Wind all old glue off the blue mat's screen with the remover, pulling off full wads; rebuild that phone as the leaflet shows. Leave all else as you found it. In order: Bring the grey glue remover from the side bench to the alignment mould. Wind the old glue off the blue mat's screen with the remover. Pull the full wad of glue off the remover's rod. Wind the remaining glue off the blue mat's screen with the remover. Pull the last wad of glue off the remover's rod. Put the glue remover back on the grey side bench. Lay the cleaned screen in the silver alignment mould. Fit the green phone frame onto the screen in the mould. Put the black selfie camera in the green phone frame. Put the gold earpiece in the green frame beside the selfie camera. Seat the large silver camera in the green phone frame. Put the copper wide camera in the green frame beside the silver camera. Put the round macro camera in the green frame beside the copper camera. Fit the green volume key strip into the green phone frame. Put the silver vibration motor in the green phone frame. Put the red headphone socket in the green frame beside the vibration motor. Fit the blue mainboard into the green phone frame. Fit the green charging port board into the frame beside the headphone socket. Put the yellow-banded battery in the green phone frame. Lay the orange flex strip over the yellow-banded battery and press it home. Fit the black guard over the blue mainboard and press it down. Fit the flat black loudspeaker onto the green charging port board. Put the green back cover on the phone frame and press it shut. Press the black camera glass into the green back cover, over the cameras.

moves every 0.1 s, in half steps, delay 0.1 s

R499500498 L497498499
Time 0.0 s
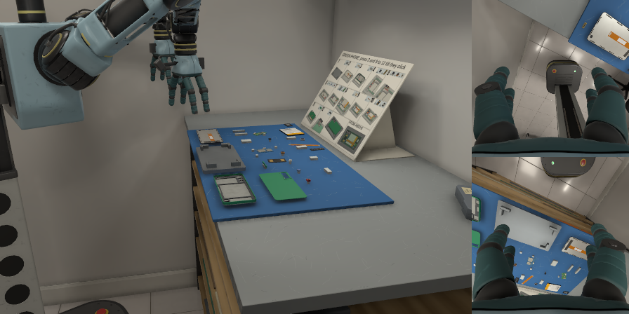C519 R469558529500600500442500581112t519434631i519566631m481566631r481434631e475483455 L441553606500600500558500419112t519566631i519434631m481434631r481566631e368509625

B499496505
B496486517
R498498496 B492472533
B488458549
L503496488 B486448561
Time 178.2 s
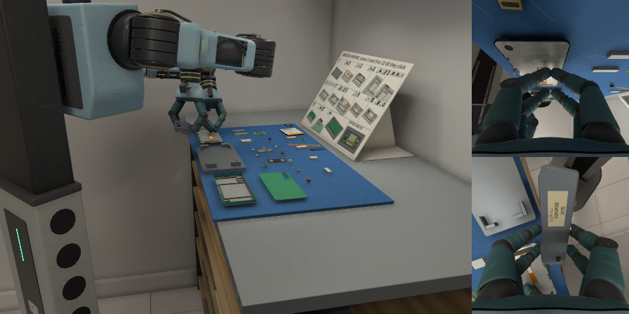C519 R466581550494597475401498513032t519481630i519529631m481532633r481479631e514525502 L483588580513576437598499519000t518508630i519494629m481492631r481509631e404536587

hold
hold
hold
hold
R501500497
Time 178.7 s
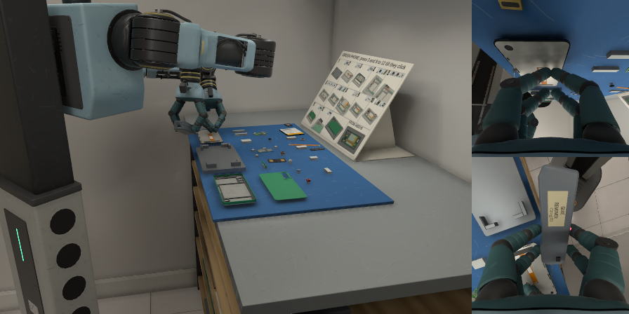C519 R466581550494597475401498513032t519481630i519529631m481532633r481479631e514525502 L483588580513576437598499519000t518508630i519494629m481492631r481509631e404536587

hold
hold
hold
R501498497
hold
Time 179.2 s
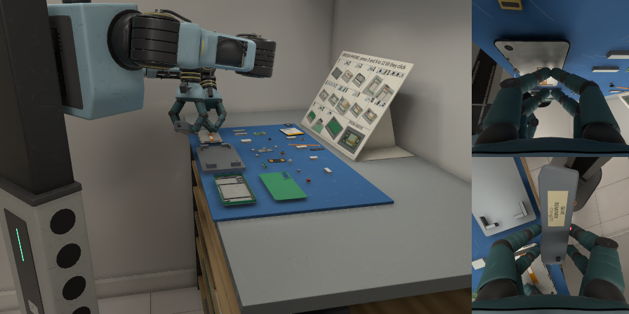C519 R466581550494597475401498513032t519481630i519529631m481532633r481479631e514525502 L483588580513576437598499519000t518508630i519494629m481492631r481509631e404536587

hold
R500500496
hold
R500500496
hold
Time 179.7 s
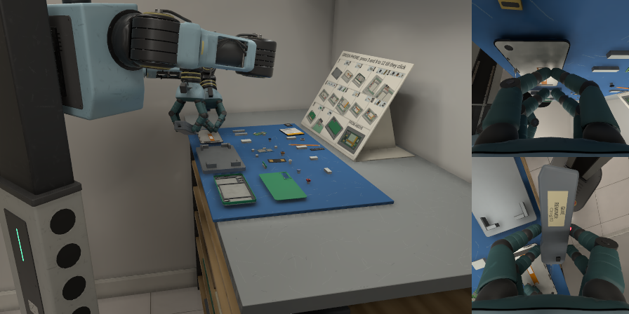C519 R466581550494597475401498513032t519481630i519529631m481532633r481479631e514525501 L483588580513576437598499519000t518508630i519494629m481492631r481509631e404536587

hold
R500498496
hold
hold
R501500497
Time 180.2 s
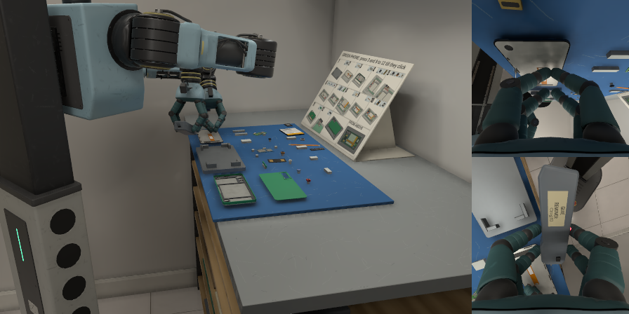C519 R466581549494597475401498513032t519481630i519529631m481532633r481479631e514525501 L483588580513576437598499519000t518508630i519494629m481492631r481509631e404536587

R501500497
R500500496
hold
hold
R501500497
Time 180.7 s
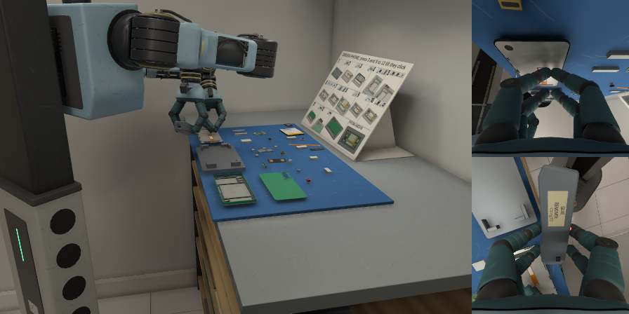C519 R466581549494597475401498513032t519481630i519529631m481532633r481479631e515525501 L483588580513576437598499519000t518508630i519494629m481492631r481509631e404536587

hold
R500498496
R500498496
R500498496
hold
